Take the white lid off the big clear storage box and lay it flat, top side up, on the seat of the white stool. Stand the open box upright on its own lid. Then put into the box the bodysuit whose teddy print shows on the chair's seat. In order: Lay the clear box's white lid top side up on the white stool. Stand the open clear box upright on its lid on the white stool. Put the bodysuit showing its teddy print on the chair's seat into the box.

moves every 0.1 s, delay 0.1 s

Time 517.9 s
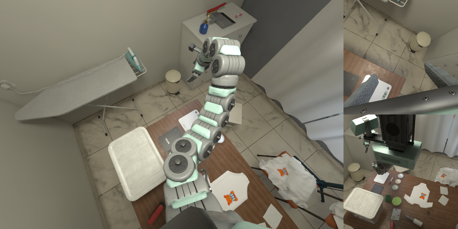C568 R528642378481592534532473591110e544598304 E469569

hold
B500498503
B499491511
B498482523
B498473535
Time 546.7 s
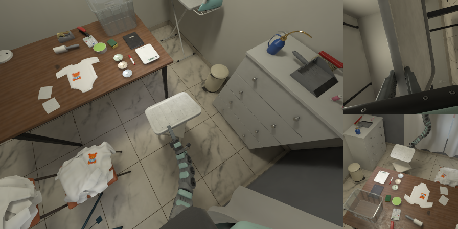C569 R491697307458481589493598518022e512682195 E469569

hold
hold
hold
hold
R500502500
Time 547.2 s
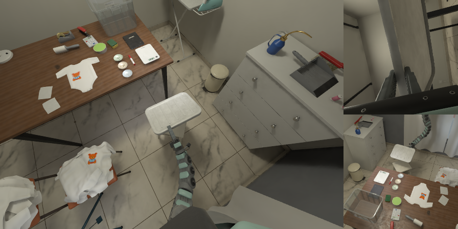C569 R491697307458481589493598518022e512682195 E469569

R500507500e499507500
R500512500e499513500
R500516500e499518500
R500521501e499521501
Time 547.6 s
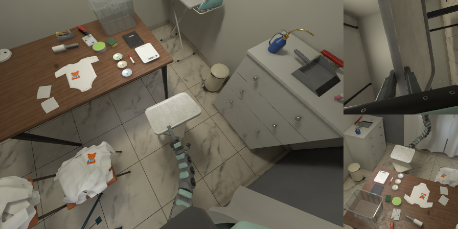C569 R491698306458481589493598518022e512681195 E469569

R500525501e499524502
R500526500e499524502
R500524500e500523501
R500521501e500522501
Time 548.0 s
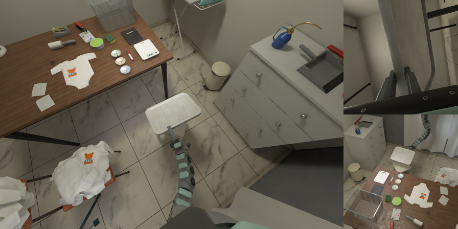C569 R491699306458481589493598517022e512681196 E469569

R499520501e500521501
R499520501e499521501
R500521500e499522501
R500520500e499522500
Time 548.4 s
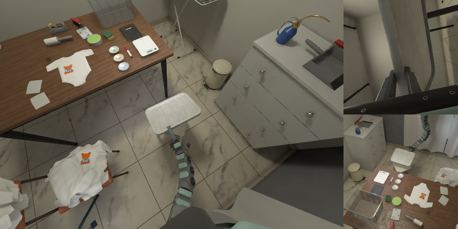C569 R491699307458481589493598518022e512681196 E469569

R500520500e500522500
R500521501e500522501
R500522501e499522501
R500521501e499522501
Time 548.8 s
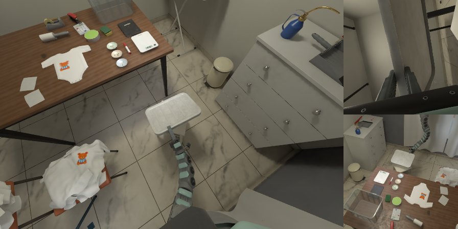C569 R491699307458481589493598518022e512681196 E469569

R500521500e499522500
R500522500e500522500
R500522500e500522500
R500521500e499522500
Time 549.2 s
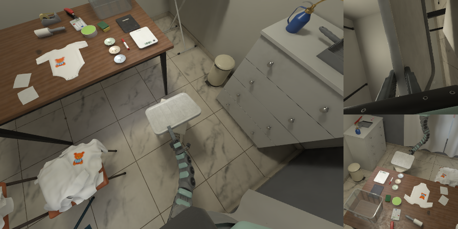C569 R491699306458481589493598518022e512681196 E469569

R500520501e499522500
R500521501e499522501
R500521500e499521500
R500517500e499520499
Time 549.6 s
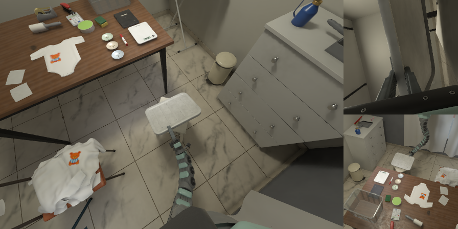C569 R491699306458481589493598518022e512681196 E469569

R500511500e500516498
R500506500e500510499
Re499504500
hold
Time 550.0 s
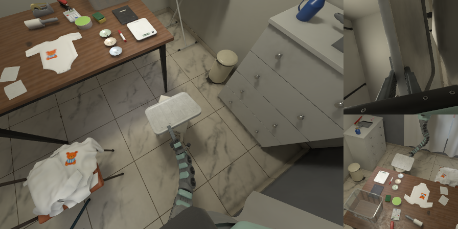C569 R491697306458481589493598518022e512681195 E469569

hold
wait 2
R500503501501501500500
R500505502501502500500
R500509501501503500500
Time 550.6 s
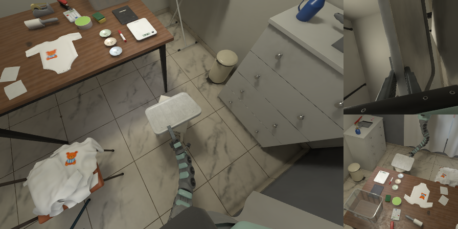C569 R491698306458481589493598518022e511682195 E469569

R500514501501504500500
R501518500500504499500
R501520500499503499500
R502523498498501498500
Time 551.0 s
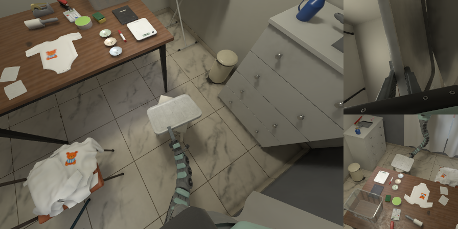C569 R491703307463481591494598518022e508683197 E469569

R503526497495501496500
R502526495494500496500
R501523496494500496500
R501521498494500496500
